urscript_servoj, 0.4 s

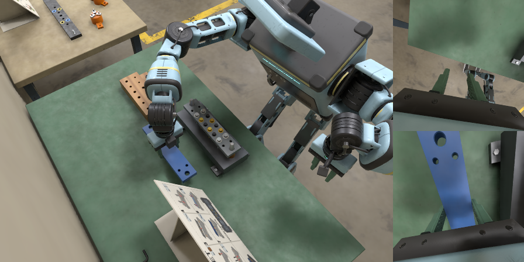R joints 135 13 -107 63 -72 84 -38, 629 -93 54, -1 0 -100, -100 9 1, 58. L joints 145 73 -85 126 112 -108 57, 372 333 173, 0 1 -100, 0 -100 -1, 42. Torso joints 341. Base. Camera 916 437 1028, -35 -44 -82, -76 65 -3
servoj([2.3481, 0.2214, -1.8672, 1.0935, -1.2593, 1.4670, -0.6638]) # right
rq_move(121) # right
servoj([2.5318, 1.2661, -1.4761, 2.2030, 1.9621, -1.8854, 0.9999]) # left
rq_move(157) # left
set_torso([0.341])
set_base([0.000, 0.000, 0.0000])

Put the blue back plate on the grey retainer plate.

servoj([2.4941, 0.2415, -1.7881, 1.1495, -1.1931, 1.6108, -0.6089]) # right
rq_move(144) # right
servoj([2.5325, 1.2706, -1.4753, 2.2092, 1.9632, -1.8848, 1.0018]) # left
